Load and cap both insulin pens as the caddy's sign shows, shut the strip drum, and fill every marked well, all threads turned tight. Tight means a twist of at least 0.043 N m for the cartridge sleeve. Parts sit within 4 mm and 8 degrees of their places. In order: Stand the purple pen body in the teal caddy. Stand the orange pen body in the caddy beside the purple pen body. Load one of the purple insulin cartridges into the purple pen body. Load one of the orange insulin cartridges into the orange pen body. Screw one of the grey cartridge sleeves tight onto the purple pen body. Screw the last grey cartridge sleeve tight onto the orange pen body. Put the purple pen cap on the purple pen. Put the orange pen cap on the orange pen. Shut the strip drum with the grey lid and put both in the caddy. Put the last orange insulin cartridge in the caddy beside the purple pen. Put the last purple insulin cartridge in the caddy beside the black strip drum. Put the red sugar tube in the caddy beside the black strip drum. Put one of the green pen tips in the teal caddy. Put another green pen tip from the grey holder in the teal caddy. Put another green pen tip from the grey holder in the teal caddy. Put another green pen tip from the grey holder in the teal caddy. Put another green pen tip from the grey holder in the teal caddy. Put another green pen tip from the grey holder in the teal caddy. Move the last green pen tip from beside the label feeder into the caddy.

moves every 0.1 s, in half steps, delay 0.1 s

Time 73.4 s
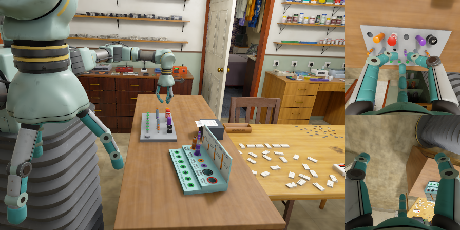C522 R460551322500600500517500598142t500418647i571541647m429541647e394490296 L491607575500600499563499423023t500519646i517491647m483490646e421542567

L446528613502492501500
L448534607503492500500
L455538592
L462536577501496498500
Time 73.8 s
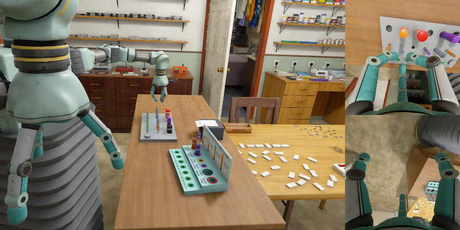C522 R460551322500600500517500598142t500418647i571541647m429541647e394490296 L483612592500600500567500425023t500519646i517491647m483490646e418543568

L474530556500496500500
L482524539
L489514520
L494506508
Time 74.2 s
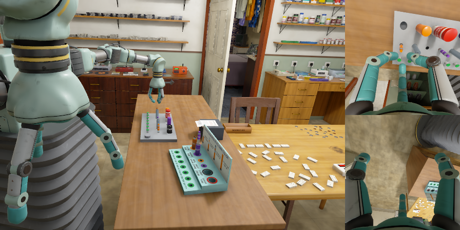C522 R460551322500600500517500598142t500418647i571541647m429541647e394490296 L479618602500600499568500427023t500519646i517491647m483490646e419544568

hold
hold
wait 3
L499496494
hold
